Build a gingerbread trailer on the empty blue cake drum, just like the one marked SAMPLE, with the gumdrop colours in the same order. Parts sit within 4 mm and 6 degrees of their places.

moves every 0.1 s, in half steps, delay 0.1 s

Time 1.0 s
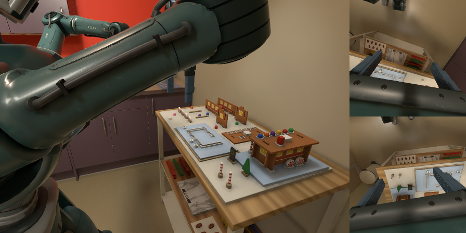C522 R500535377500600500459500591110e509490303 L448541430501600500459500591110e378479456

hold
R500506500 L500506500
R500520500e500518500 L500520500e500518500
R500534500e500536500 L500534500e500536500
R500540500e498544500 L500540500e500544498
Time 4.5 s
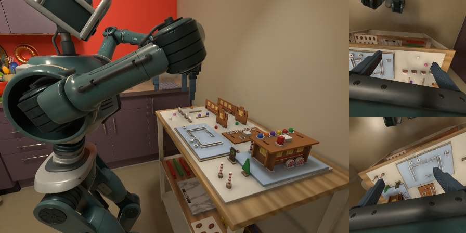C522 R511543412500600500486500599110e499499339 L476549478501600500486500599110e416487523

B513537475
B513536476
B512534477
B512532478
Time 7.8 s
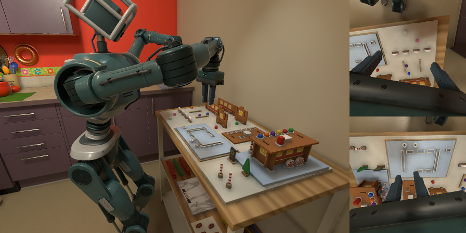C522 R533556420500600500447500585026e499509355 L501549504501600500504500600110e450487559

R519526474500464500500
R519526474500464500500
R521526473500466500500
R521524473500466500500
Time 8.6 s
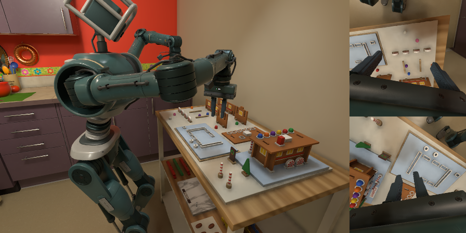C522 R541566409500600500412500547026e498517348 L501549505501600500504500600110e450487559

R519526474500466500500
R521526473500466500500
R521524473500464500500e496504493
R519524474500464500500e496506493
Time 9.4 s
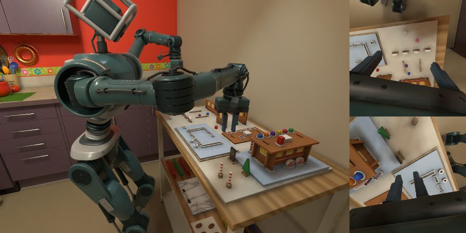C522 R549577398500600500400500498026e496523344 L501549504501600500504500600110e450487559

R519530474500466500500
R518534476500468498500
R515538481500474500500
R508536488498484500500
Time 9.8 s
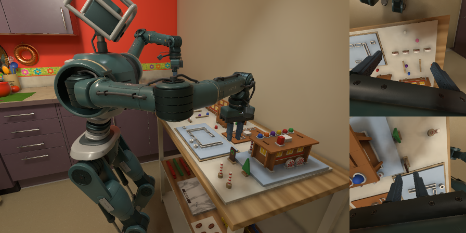C522 R553583393500600500403500474026e496526344 L501549504501600500504500600110e450487559

R504530497
R500518500
hold
hold
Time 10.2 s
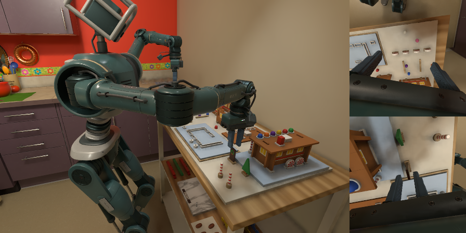C522 R554589392500600499405499470026e497530344 L501549505501600500504500600110e450487559

hold
R500512502
R500526502
R498538502e498510498
R500538500
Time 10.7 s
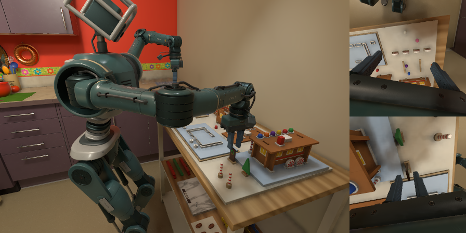C522 R554591392500600499405499470026e497531344 L501549505501600500504500600110e450487559

R500530500
R500522500500500500474
R500514500
R500508500
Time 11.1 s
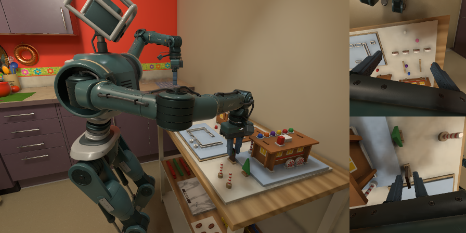C522 R554598392500600499405500470020e497533344 L501549505501600500504500600110e450487559

hold
R500502500
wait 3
R500490500
R500474500
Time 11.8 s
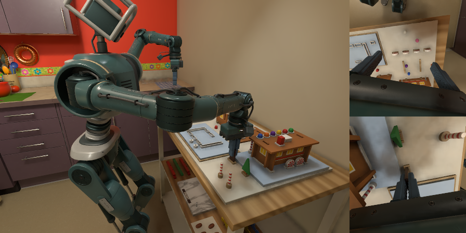C522 R554598392500600499405500470005e497533344 L501549505501600500504500600110e450487559

R497456505
R490448510
R471456530
R451470552
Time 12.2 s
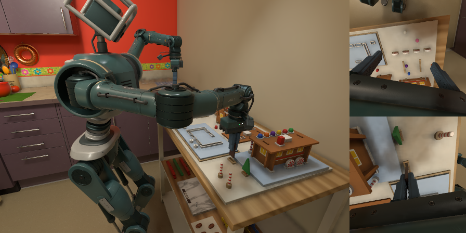C522 R553591393500600500405500470005e496530344 L501549504501600500504500600110e450487559

R436484570e504484507
R430490577
R426498580
R430502577
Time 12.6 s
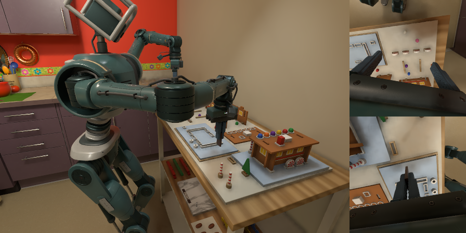C522 R541586406500600499405500470005e497527345 L501549505501600500504500600110e450487559

R436510568
R448516557
R468524535
R487526515
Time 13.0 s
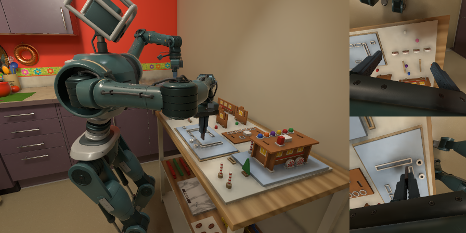C522 R527588420500600499405500470005e500528351 L501549505501600500504500600110e450487559

R498518502
R500506500
hold
hold
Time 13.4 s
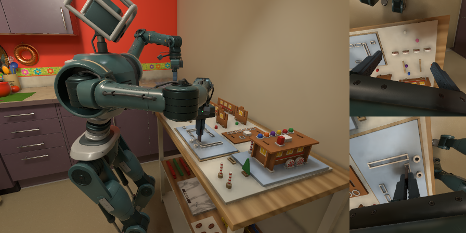C522 R525592422500600500405500470005e500530352 L501549504501600500504500600110e450487559

R500502498
R500504498
R500506498
R500508500
R500510500
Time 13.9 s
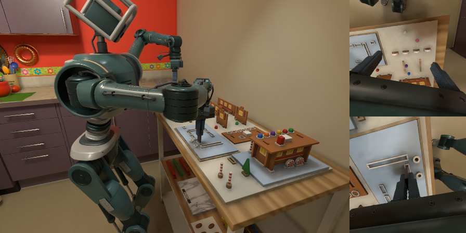C522 R525592422500600500405500470005e500531352 L501549504501600500504500600110e450487559

R500510500
R500510500
R500510500
R500508500
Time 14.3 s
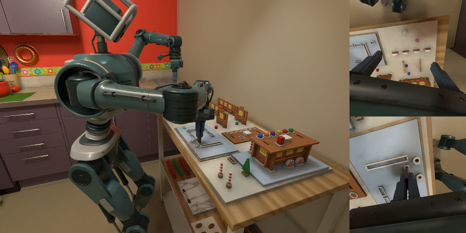C522 R525594422500600500405500470005e500532352 L501549505501600500504500600110e450487559

hold
hold
hold
R500500500500500500510
R500500500500500500509
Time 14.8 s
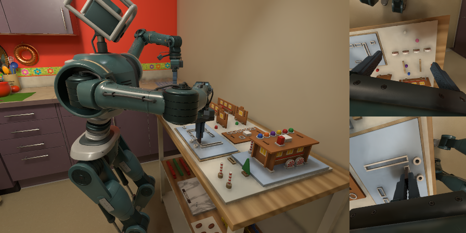C522 R525595422500600500405500470005e500532352 L501549505501600500504500600110e450487559

hold
hold
R500494500
R500484500
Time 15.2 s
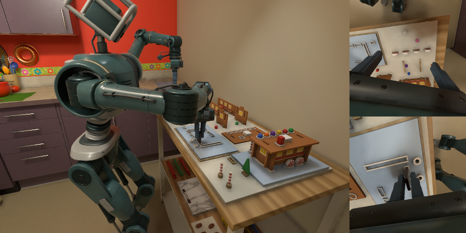C522 R525595422500600500405500470014e500532352 L501549505501600500504500600110e450487559

R502464500e500478498
R504444497e496466493
R515438481e493464487
R528448458
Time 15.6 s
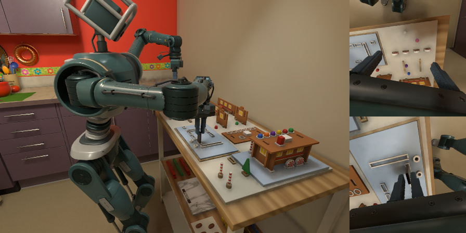C522 R526588422500600500405500470014e500528351 L501549505501600500504500600110e450487559

R544462436500500500512
R552478422
R557492417
R559498415
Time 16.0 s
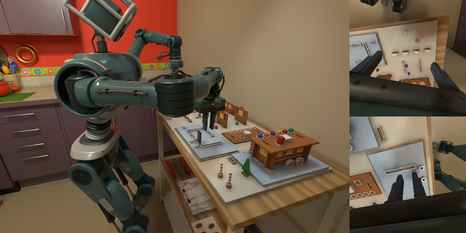C522 R534580410500600500405500470025e497525345 L501549504501600500504500600110e450487559

R559502415
R559502415e486500478
R559504415e489500484
R559506417e495498493
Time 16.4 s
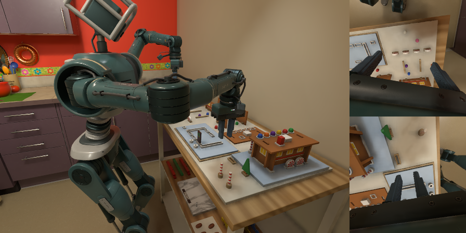C522 R546580392500600500405500470026e493525339 L501549504501600500504500600110e450487559

R554514422
R546518434
R531522453
R516526476
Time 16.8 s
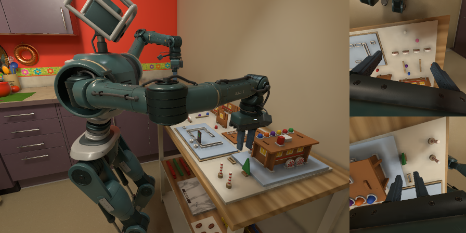C522 R558582376500600500405499470026e493526338 L501549504501600500504500600110e450487559

R505522493
hold
hold
hold
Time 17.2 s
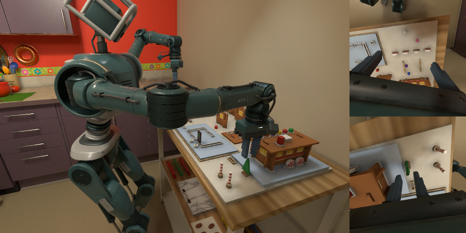C522 R560587373500600500405500470026e493528338 L501549505501600500504500600110e450487559

R500514500
R500530500
R500542500
R500542502
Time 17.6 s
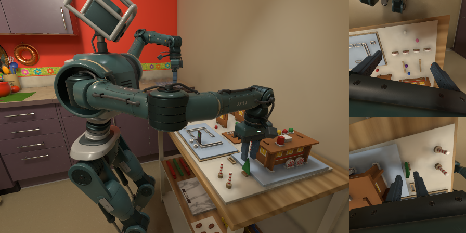C522 R560590373500600499405500470026e493530338 L501549505501600500504500600110e450487559

R500536500
R500526500500500500480
R500514500
R500506500
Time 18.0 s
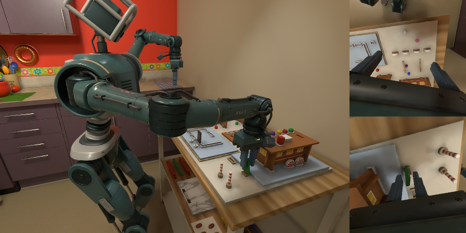C522 R560597373500600500405500470019e493533339 L501549504501600500504500600110e450487559

R500502500
hold
hold
R500502500500500500497
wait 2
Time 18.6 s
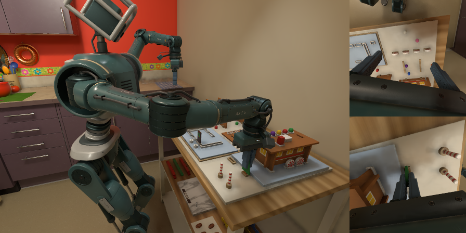C522 R560598373500600500405500470007e493534339 L501549505501600500504500600110e450487559

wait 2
R500490500
R498474502
R496452509
R490440522e500470498
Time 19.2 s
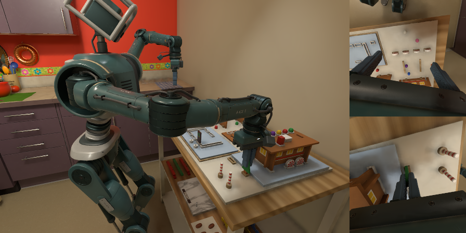C522 R559595373500600499405500470006e493533339 L501549504501600500504500600110e450487559

R475446548e500468502
R462462575
R450482589
R452490595
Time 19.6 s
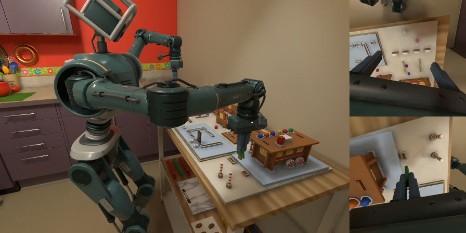C522 R555585382500600499405500470006e493528339 L501550504501600500504500600110e450487559

R450498596
R450502596e518498531
R450502596e519496535
R450502598e523494546
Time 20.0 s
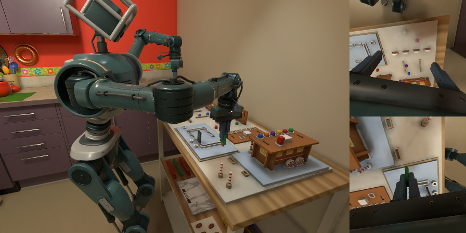C522 R544584402500600499405500470006e497527344 L501549504501600500504500600110e450487559

R450502598
R450502596
R450500596
R448502596
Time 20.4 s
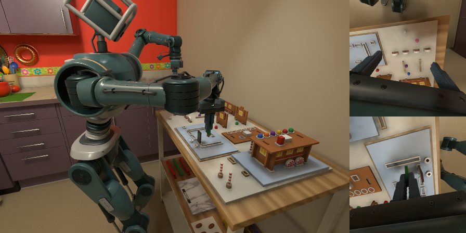C522 R533584422500600499405500470006e502526355 L501549505501600500504500600110e450487559

R448502596e518494568
R450502596
R452502595
R451506593
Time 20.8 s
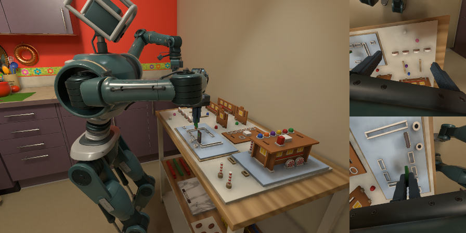C522 R522585442500600499405500470006e505526370 L501550504501600500504500600110e450488559

R456514584
R463520571
R478526543
R489526518
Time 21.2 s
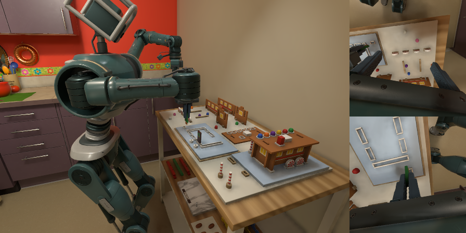C522 R513587460500600499405500470006e506528386 L501549505501600500504500600110e450488559

R498516502
R500506500
hold
hold
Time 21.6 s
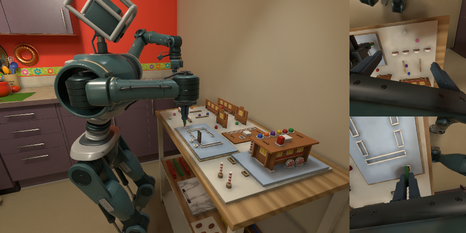C522 R512591462500600500405500470006e506530388 L501549504501600500504500600110e450488559

hold
R500502498
R500506498
R500508498
R500510500
R500510500
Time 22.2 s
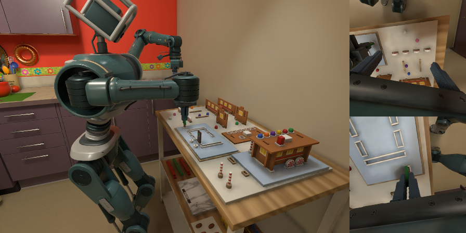C522 R512592462500600500405500470006e506531388 L501549505501600500504500600110e450488559

R500510500
R500510500
R500508500
R500504500
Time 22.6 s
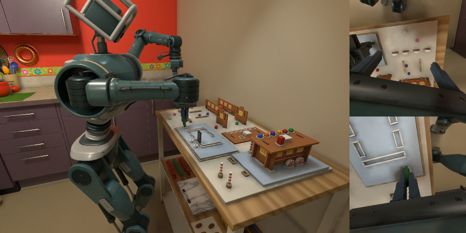C522 R512594462500600500405500470006e506532388 L501549505501600500504500600110e450488559

R500502500
hold
hold
R500500500500498500509
hold
